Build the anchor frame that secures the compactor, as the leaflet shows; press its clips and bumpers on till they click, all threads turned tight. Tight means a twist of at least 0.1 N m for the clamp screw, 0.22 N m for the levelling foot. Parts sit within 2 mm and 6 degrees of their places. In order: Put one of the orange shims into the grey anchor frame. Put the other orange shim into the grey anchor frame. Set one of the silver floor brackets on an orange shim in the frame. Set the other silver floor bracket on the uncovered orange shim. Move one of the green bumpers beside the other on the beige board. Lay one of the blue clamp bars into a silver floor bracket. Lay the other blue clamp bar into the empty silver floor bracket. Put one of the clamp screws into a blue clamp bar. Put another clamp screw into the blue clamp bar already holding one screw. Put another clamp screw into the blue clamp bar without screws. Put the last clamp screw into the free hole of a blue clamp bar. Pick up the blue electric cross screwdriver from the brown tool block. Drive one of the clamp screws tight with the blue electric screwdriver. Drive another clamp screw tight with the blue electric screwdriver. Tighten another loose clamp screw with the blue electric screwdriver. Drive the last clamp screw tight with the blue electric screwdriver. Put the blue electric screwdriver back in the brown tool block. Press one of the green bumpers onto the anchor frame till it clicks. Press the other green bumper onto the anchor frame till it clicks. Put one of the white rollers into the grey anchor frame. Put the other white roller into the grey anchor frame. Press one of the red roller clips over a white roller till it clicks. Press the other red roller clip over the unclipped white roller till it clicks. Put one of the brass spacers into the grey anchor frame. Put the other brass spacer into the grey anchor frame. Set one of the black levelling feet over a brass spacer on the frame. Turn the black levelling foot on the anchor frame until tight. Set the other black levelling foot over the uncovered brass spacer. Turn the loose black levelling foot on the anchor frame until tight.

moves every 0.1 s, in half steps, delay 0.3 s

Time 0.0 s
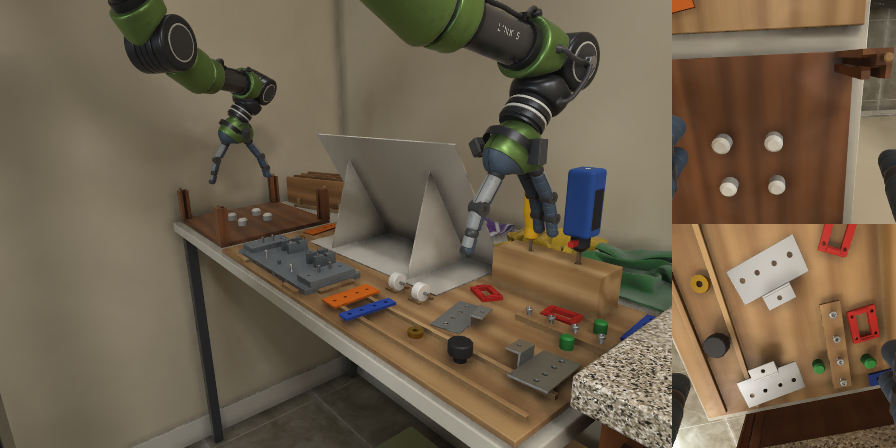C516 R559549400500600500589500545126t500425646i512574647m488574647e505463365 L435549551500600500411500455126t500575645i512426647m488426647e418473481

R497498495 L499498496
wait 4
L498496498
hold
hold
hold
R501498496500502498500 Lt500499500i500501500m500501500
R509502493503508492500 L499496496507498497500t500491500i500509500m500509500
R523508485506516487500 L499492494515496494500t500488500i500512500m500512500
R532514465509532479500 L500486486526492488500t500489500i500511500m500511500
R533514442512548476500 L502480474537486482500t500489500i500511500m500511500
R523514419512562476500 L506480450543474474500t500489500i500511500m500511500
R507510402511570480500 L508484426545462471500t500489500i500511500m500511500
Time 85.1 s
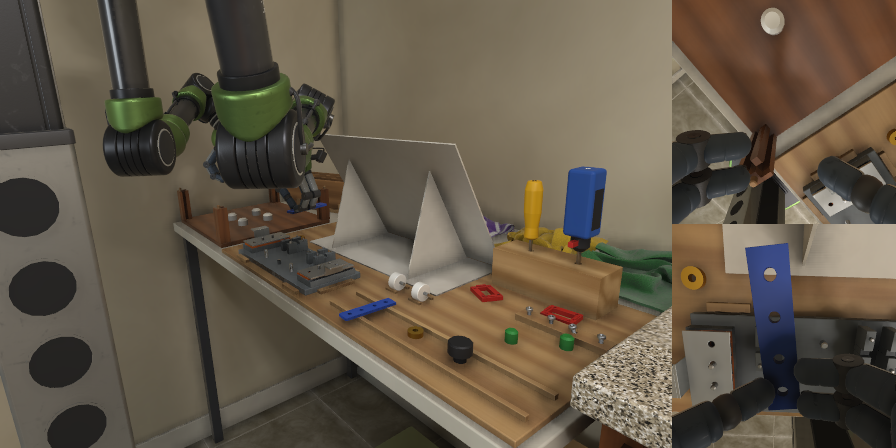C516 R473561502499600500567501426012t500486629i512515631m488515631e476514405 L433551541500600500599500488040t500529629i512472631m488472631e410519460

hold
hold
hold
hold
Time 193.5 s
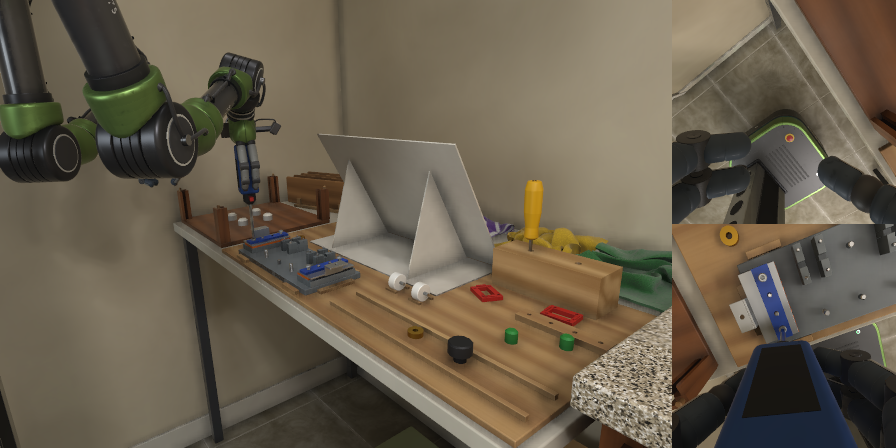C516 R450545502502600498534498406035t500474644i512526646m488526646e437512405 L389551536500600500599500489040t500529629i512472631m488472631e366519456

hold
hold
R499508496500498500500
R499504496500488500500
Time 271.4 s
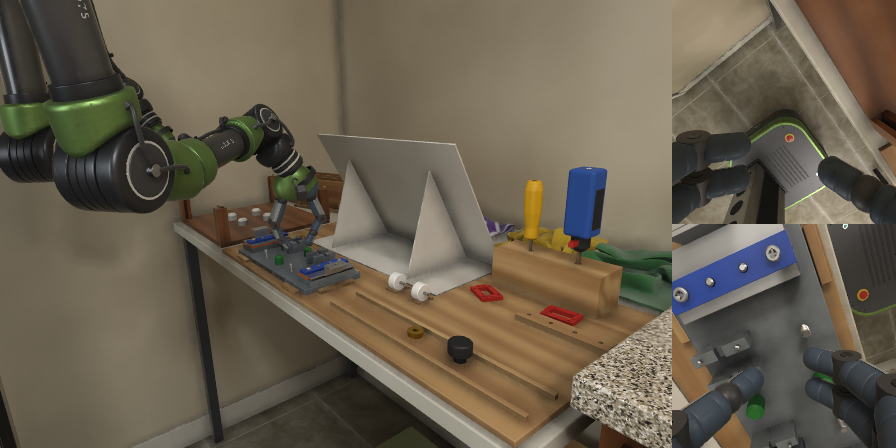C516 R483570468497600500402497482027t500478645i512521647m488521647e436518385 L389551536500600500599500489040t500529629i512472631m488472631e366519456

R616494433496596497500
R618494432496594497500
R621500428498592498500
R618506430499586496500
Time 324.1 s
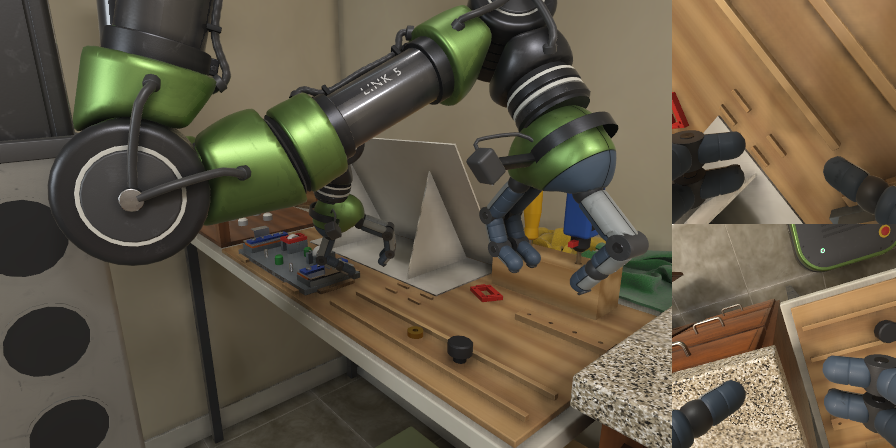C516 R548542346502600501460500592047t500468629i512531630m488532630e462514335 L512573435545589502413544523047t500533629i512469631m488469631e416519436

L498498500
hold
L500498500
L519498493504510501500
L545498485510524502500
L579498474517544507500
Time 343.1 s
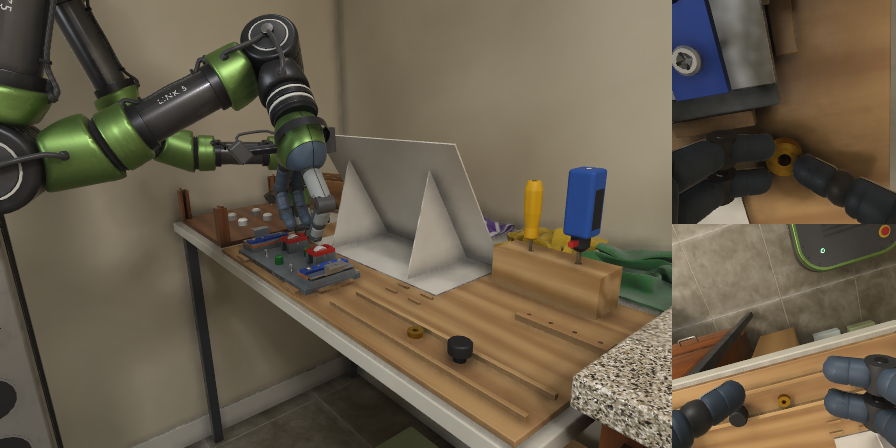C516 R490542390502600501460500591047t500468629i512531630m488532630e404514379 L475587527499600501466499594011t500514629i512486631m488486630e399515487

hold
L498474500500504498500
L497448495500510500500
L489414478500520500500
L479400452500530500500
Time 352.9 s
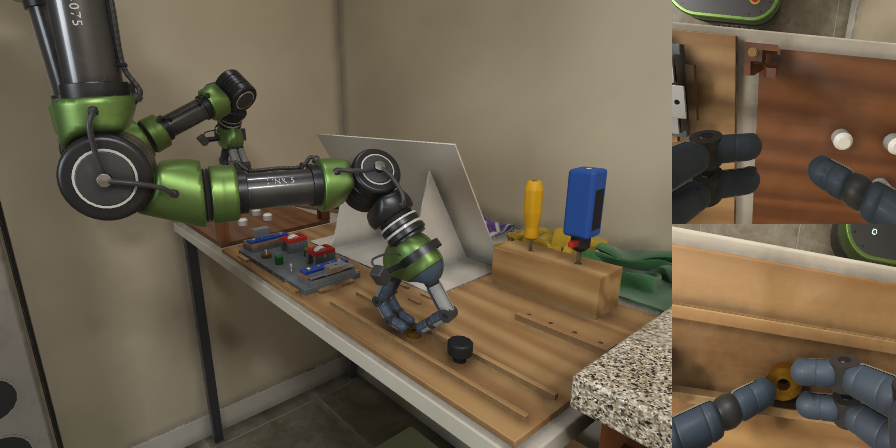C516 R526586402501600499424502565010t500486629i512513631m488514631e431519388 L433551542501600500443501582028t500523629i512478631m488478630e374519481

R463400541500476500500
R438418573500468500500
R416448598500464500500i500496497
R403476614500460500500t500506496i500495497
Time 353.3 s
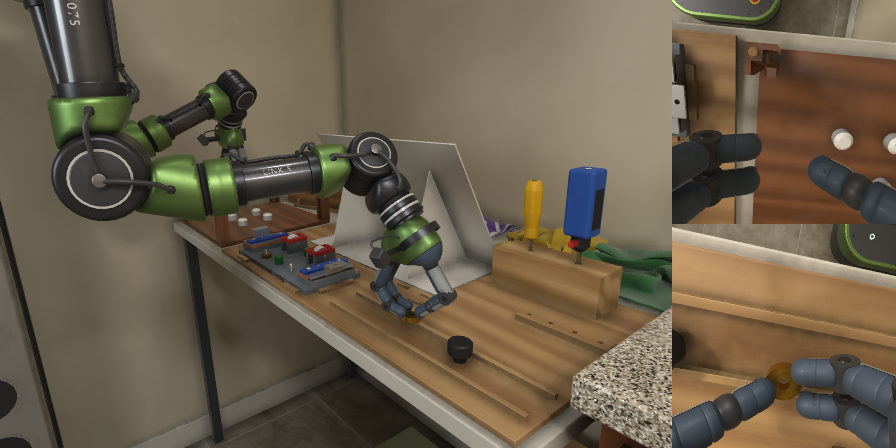C516 R525576405502600499420502560010t500486629i512513631m488514631e428519387 L433551541501600500443501582028t500523629i512478631m488478630e374519481

R398492622500460500500t500507496m500494497
R396498623500458500500
R395500625502458502500
R395500625502456502500
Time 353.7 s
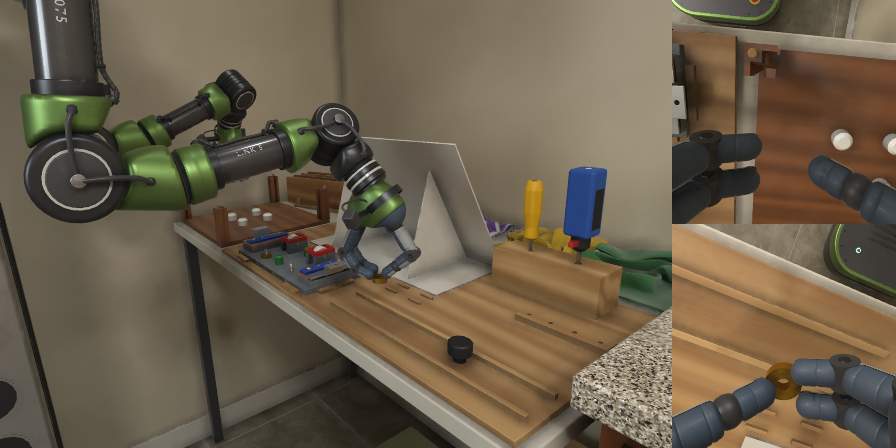C516 R511570421502600498409503542010t500486629i512513631m488514631e422518381 L433551542501600500443501582028t500523629i512478631m488478630e374519481

R395502625502458502500
R395502625502458502500
R395504625502460502500
R400514622502462502500
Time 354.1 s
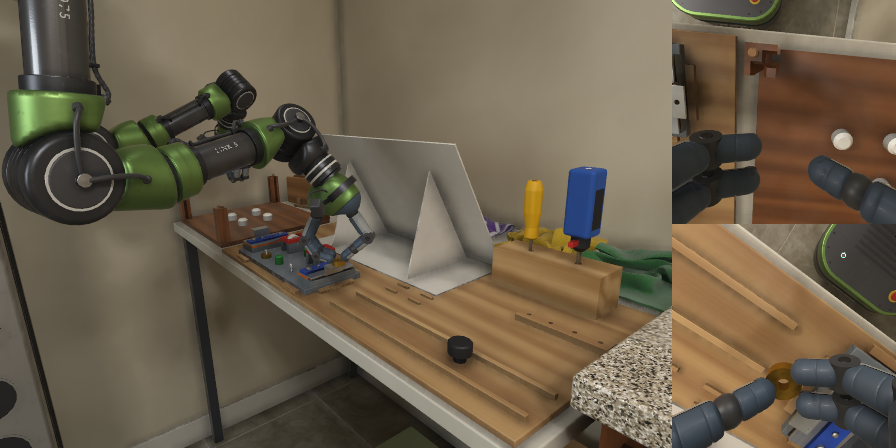C516 R495569441503600498402503520010t500486629i512513631m488514631e424518376 L433551542501600500443501582028t500523629i512478631m488478630e374519482

R408526609502468500500
R433542579502476500500
R461548544502484500500
R483540518
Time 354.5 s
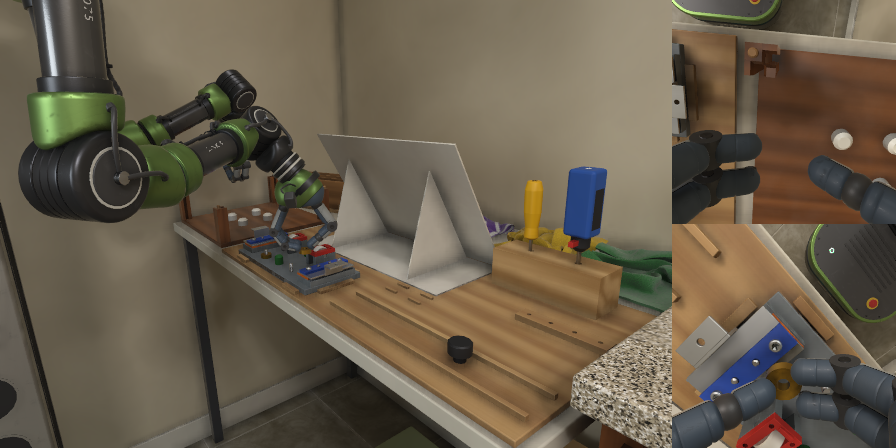C516 R479571460502600499400502499010t500486629i512513631m488514631e430519379 L433551542501600500443501582028t500523629i512478631m488478630e374519482

hold
hold
hold
hold
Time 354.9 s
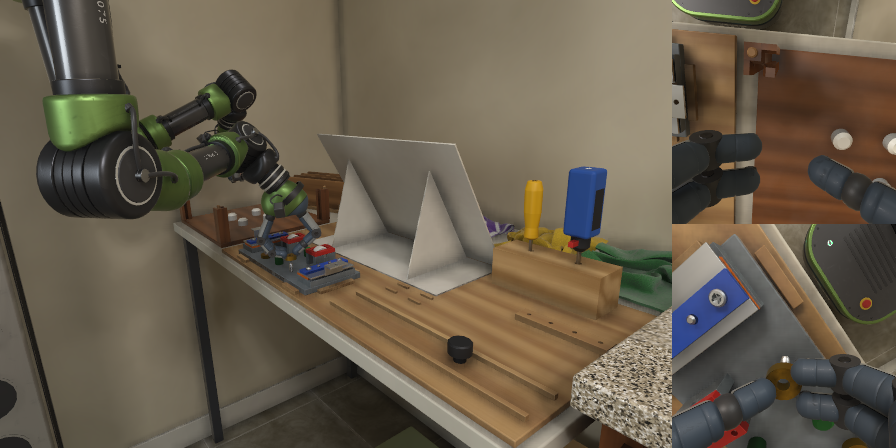C516 R475578465503600500400503492010t500486629i512513631m488514631e432519381 L433551542501600500443501582028t500523629i512478631m488478630e374519481

hold
R498500500502500500500
R498500498509500497500
R499504496
R499508496509500497500
R498510498
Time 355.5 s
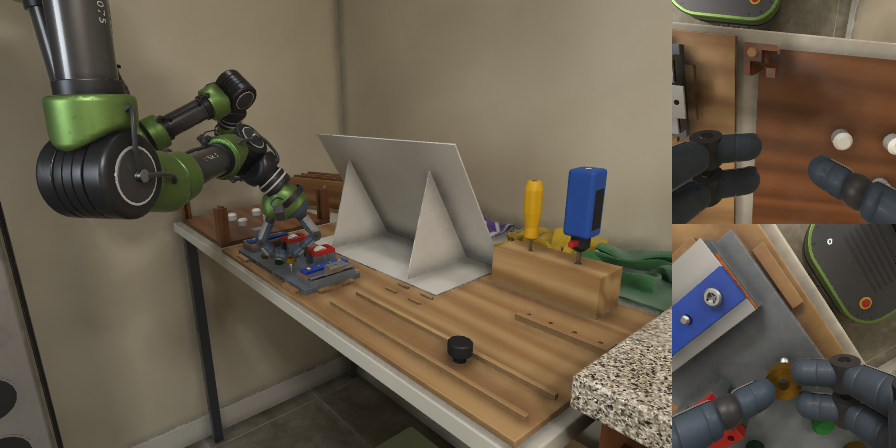C516 R474578465502600500400502492010t500486629i512513631m488514631e431519381 L433551542501600500443501582028t500523629i512478631m488478630e374519482

R498512500502500498500
R500514500
R500514500t500506497m500495498
R500514500t500505497i500496498m500496498
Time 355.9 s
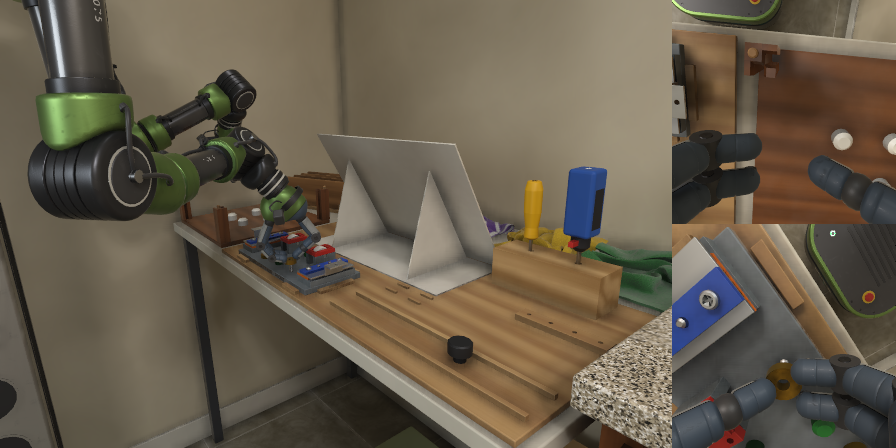C516 R474579465504600504400504493010t500486629i512513630m488514631e431519379 L433551541501600500443501582028t500523629i512478631m488478630e374519482

R498514500
R498514500m500495498
R498514500m500496498
R498510500
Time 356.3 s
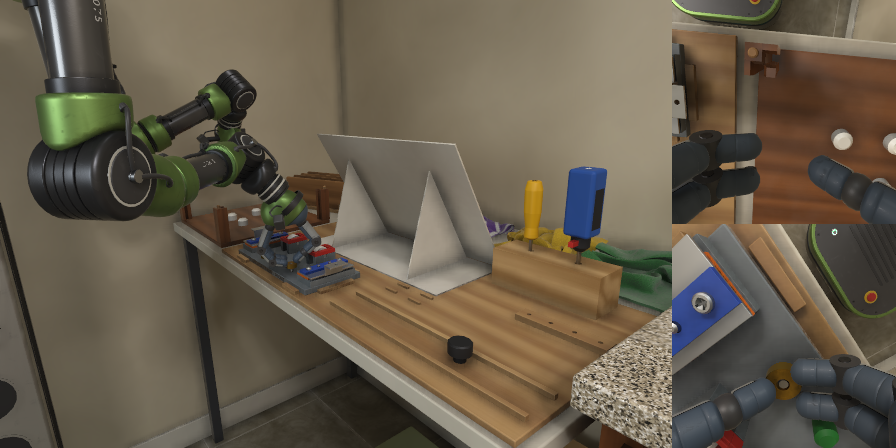C516 R475582465504600504400504493010t500486630i512513630m488514631e431519379 L433551542501600500443501582028t500523629i512478631m488478630e374519482

hold
R498498500t500506497i500495498m500495498
Rt500507496
R500498500
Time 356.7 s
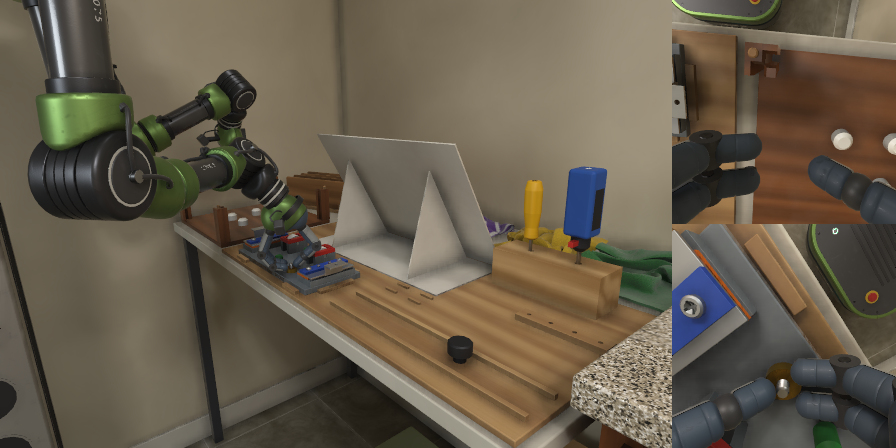C516 R474583465504600504400504493010t500486629i512513630m488514630e431519379 L433551541501600500443501582028t500523629i512478631m488478630e374519482

hold
Ri500495497
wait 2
Lt500503504i500496503m500496504
Lt500517514i500484513m500483513
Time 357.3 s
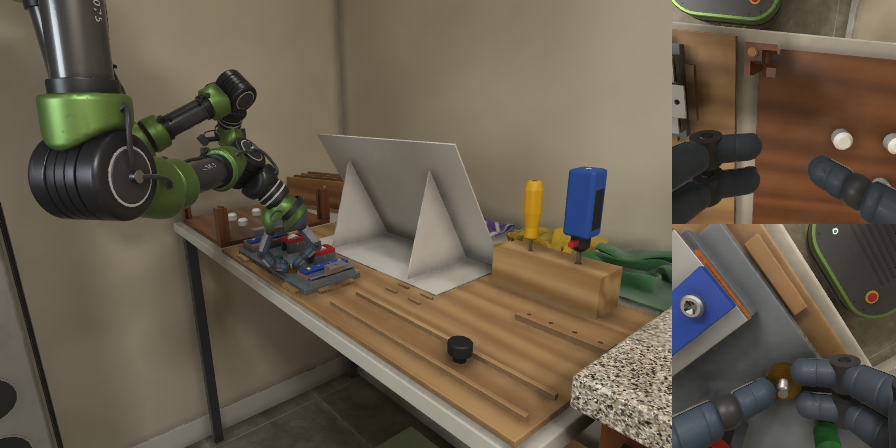C516 R475583465504600504400504493010t500486629i512513630m488514631e431519379 L433551542501600500443501582028t500523629i512478631m488478630e374519482

Lt500536517i500465517m500464517
Lt500541512i500456511m500456511
Lt500533503i500469504m500469504
Lt500519499i500481499m500481499
hold
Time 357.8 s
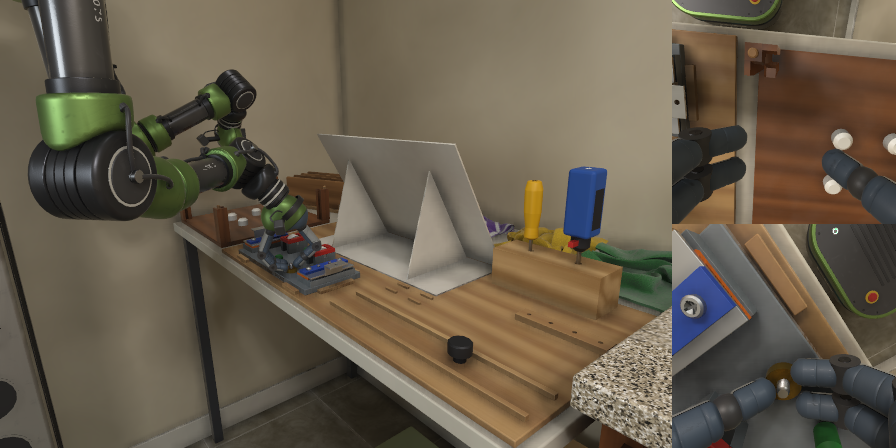C516 R475583465504600504400504493010t500486629i512513630m488514631e431519379 L433551542501600500443501582079t500549645i512453647m488453647e374519482

hold
Rt500506497 Lt500499500i500501500m500501500
Rt500503499i500498499m500498499 Lt500490500i500510500m500510500
Rt500499500i500501500m500501500 Lt500488500i500511500m500512500
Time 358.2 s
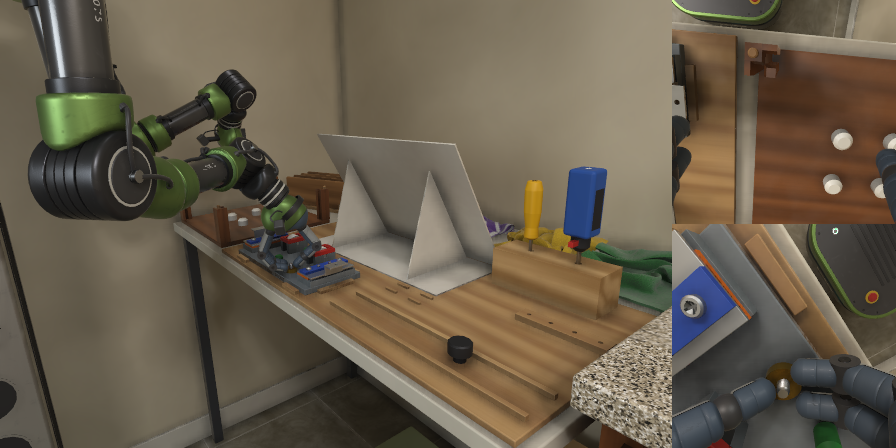C516 R475583465504600504400504493010t500486629i512513630m488514631e431519379 L433551542501600500443501582126t500575646i512426647m488426647e374519482

Rt500498500i500502500m500502500 Lt500490499i500510499m500510499
Rt500496500i500503500m500504500 Lt500490499i500510499m500510499
R498500498t500495500i500504500m500505500 Lt500490499i500510499m500511499
Rt500493500i500507500m500506500 Lt500489500i500511500m500512500
Ri500506500 Lt500488500i500512500m500512500
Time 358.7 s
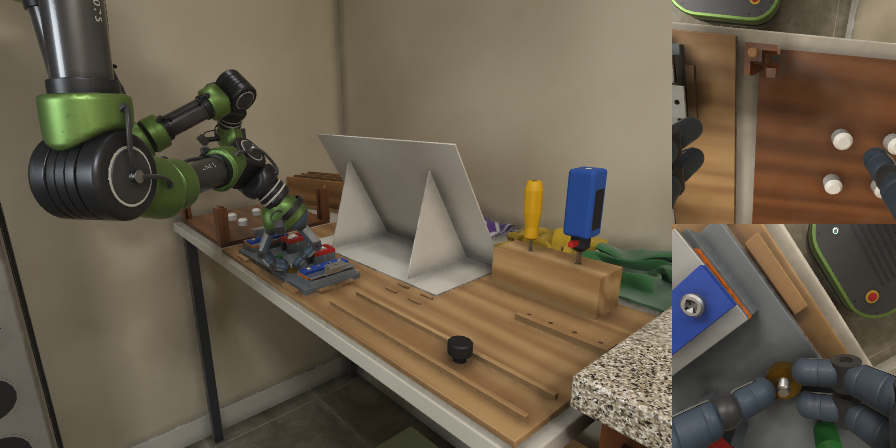C516 R475583465504600504400504493013t500485629i512514631m488515631e431519379 L433551542501600500443501582106t500562646i512439647m488439647e374519482

Lt500488500i500513500m500513500
Lt500488500i500512500m500512500
Rt500499500 Lt500488500i500512500m500512500
Lt500488500i500511500m500511500
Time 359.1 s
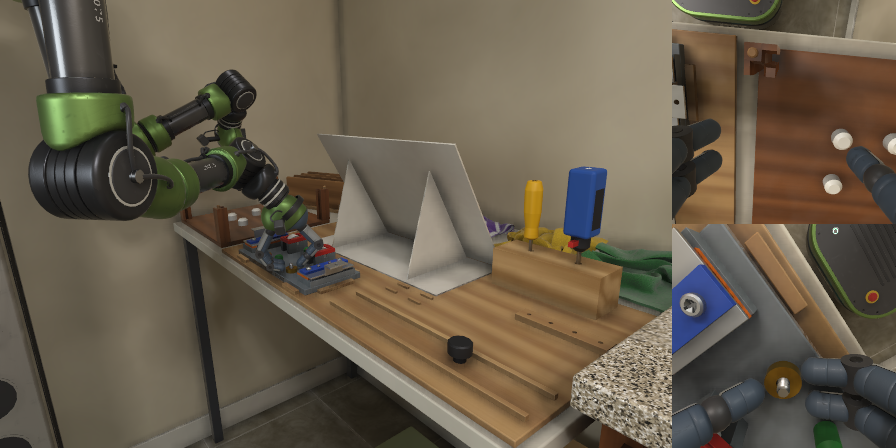C516 R475583465504600504400504493026t500478630i512521631m488521631e431519379 L433551542501600500443501582078t500548646i512453647m488453646e374519482

Lt500497500i500503500m500503500
Lt500499500i500501500m500501500
Lt500498500i500501500m500501500
Lt500493499i500505500m500505500
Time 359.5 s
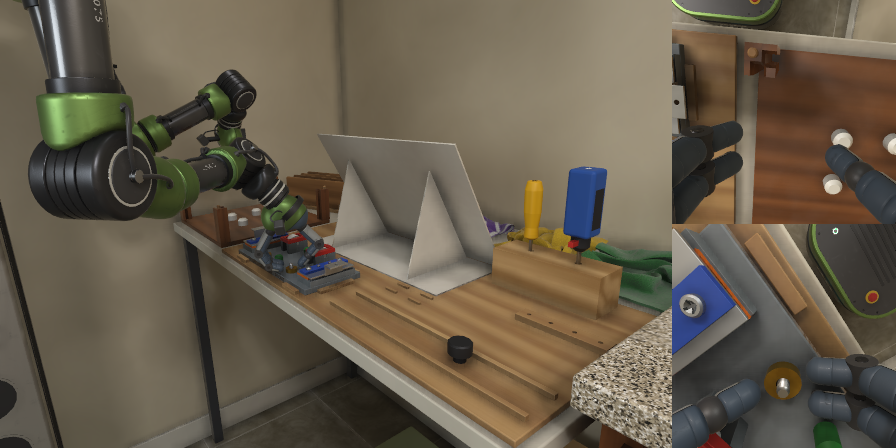C516 R475583465504600504400504493028t500477630i512522631m488522631e431519379 L433551542501600500443501582050t500534646i512467647m488467646e374519482

Lt500497500i500503500m500503500
Lt500496499i500504499m500503499
R500498498 Lt500501500i500501500m500501500
R501482496500504500500 L502492498503492494500m500499500
R505460493500508500500 L506484499508482487500m500499501
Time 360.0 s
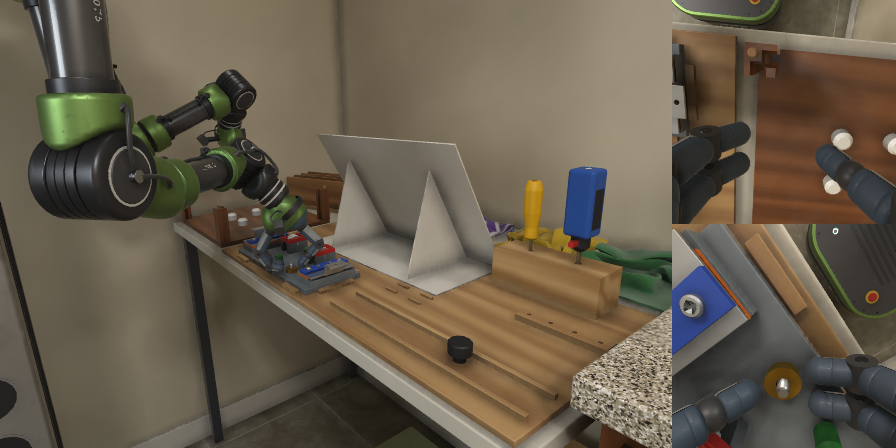C516 R475583465504600504400504493028t500477630i512522631m488522631e431519379 L433551542501600500443501582042t500530645i512471646m488471646e374519481

R523448467500520500500 L518478501515468472500
R551446435502534502500 L532480503519454454500
R574456402502550502500 L540486504523448441500
R589464384502560502500 L544492505523446431500
R594468379500568502500 L548496506517444430500
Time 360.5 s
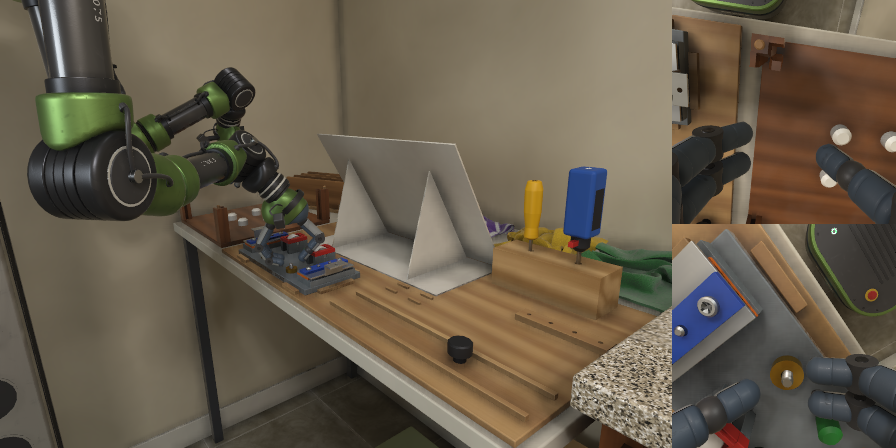C516 R477578463504600504400504498028t500477630i512522631m488522631e430519378 L435549542509599505435502576044t500531645i512470647m488470647e372519480

R596472378500572502500 L555498509507438432500
R598472378498574502500 L565500510491430440500
R601474376498576502500 L571500513478424446500
R601472376498576502500 L575500514467422454500
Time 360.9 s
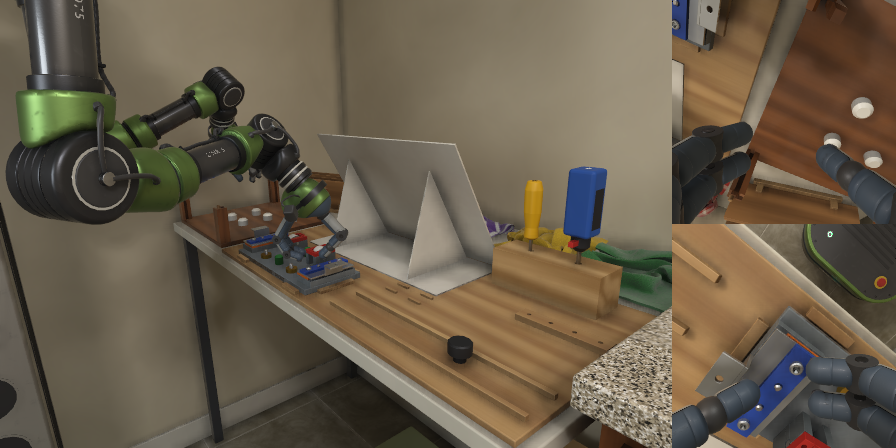C516 R490572446503600504405502530028t500477630i512522631m488522631e425518376 L443547543539589523419521556044t500531645i512470647m488470647e366519476

R601472376497576504500 L574498516460422459500
R599472376497574504500 L575498514455422465500
R599472376497572504500 L573498514452422468500
R597476376495568503500 L573498514452424468500
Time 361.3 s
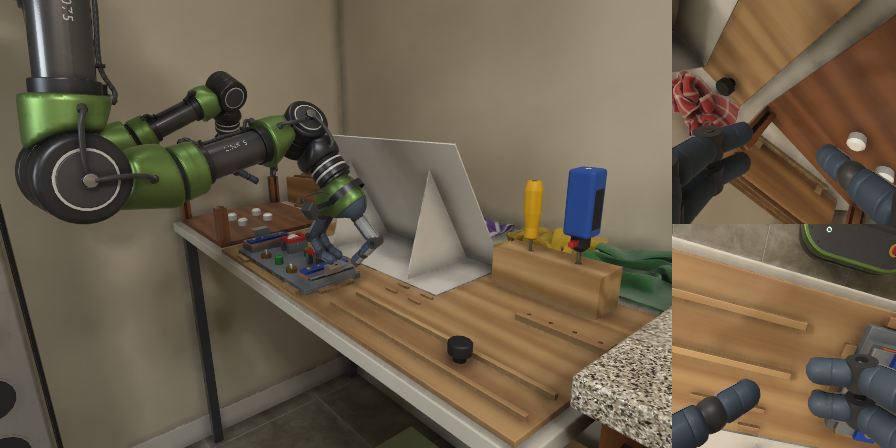C516 R506568427503600503424500565028t500477630i512522631m488522631e426519383 L455548546552579533415549517044t500531645i512470647m488470647e372519481

R594478379496564501500 L571498513452424468500
R577492399496554501500 L571496513452424468500
R556508426498540502500 L569496513452422468500
R531516456498524502500 L569496513450422468500
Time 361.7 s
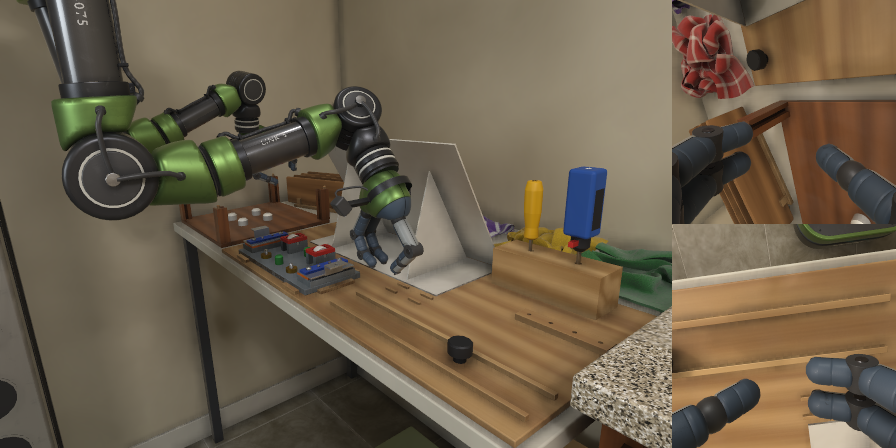C516 R521564408501600501454499589028t500477630i512522631m488522631e436519390 L467547548552578535428563469044t500531645i512470647m488470647e383518488

R516512478498512500500 L569498513450422470500
L569498515447422473500
R500500498 L569496515447424479500
L569496515443424489500
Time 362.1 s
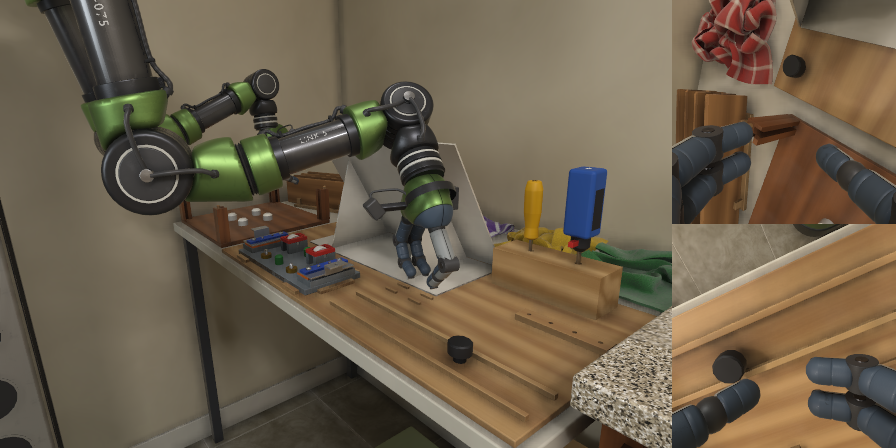C516 R531565397500600500474500597028t500477630i512522631m488522631e443519391 L478547550551578537461559429044t500531645i512470647m488470647e390516494

L567496515441426499500
L565496514440426511500
L563498514440428521500
L559504513443428529500
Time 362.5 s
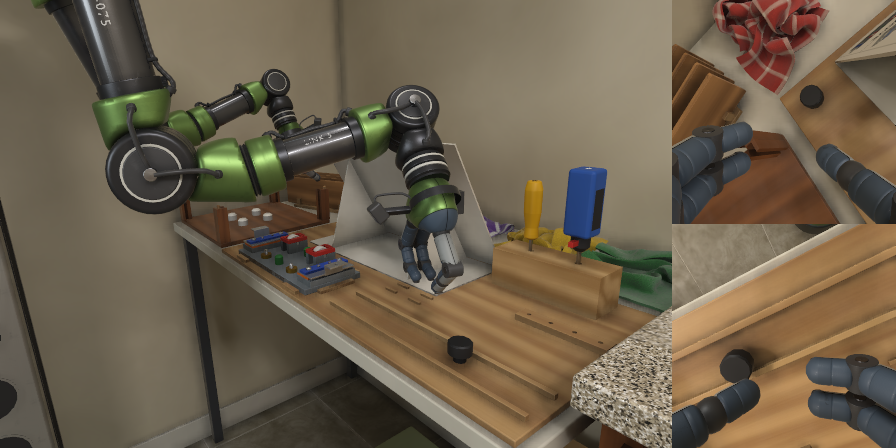C516 R531565396500600500475500597028t500477630i512522631m488522631e443519391 L489547553544583533501537407044t500531645i512470647m488470647e399513501

L557512511446430536500
L551526510454426535500
L543540509460420532500
L530558505472414522500
